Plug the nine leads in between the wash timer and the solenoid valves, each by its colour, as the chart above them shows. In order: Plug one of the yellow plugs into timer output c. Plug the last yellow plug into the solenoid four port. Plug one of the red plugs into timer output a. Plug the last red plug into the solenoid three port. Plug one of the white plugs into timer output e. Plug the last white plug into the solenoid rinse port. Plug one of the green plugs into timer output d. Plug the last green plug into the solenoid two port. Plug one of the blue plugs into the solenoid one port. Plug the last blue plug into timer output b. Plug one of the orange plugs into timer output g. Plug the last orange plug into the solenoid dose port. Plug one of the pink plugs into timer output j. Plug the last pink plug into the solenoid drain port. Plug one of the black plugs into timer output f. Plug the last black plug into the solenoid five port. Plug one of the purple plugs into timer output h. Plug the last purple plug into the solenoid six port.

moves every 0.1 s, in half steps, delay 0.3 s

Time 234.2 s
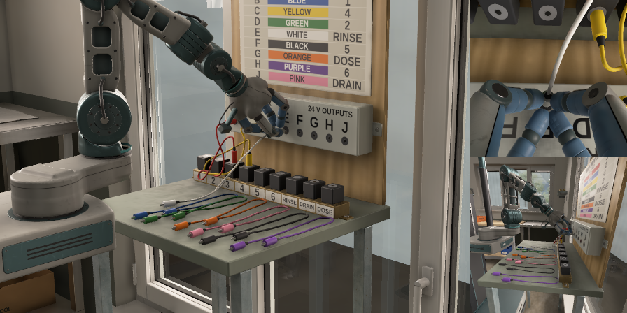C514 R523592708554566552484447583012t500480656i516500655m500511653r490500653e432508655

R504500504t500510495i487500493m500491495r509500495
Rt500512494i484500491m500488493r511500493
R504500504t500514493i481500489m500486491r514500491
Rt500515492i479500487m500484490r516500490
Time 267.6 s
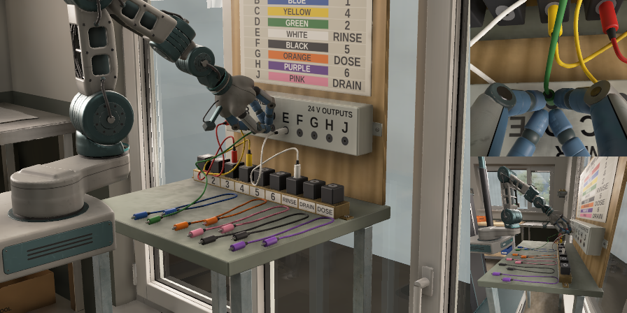C514 R516591716559565548492446583008t500483657i520500657m500511654r489500654e427508655

R501500501
hold
R501500501
hold
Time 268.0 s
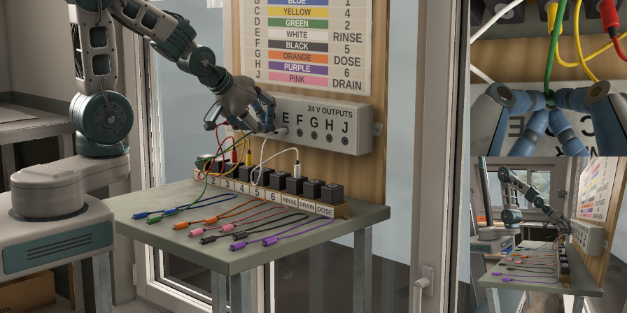C514 R516591716559565548492446584008t500483657i520500657m500511654r489500654e427508655

hold
Rt500508496i487500494m500495497r505500497
R501500501t500510495i483500492m500491495r509500495
R503500503t500512494i481500490m500489493r511500493
Rt500513493i478500488m500487492r513500492
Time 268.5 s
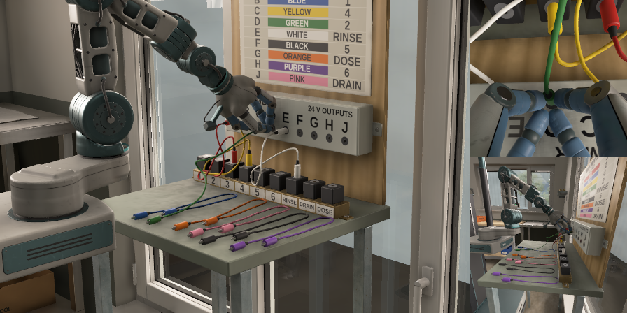C514 R517591716559565548492446584008t500483657i520500657m500511654r489500654e427508655

R503500503t500515492i476500486m500485490r515500490
Ri475500486m500484490r516500490
Rt500515492
hold
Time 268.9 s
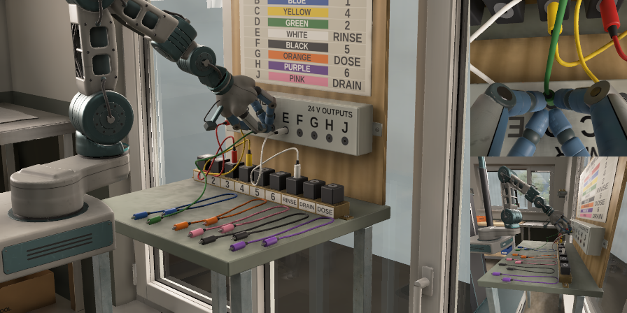C514 R517591716559565548492446584006t500484656i520500657m500509653r490500653e427508655

R503498503
R504498504
R506500505
R507500507
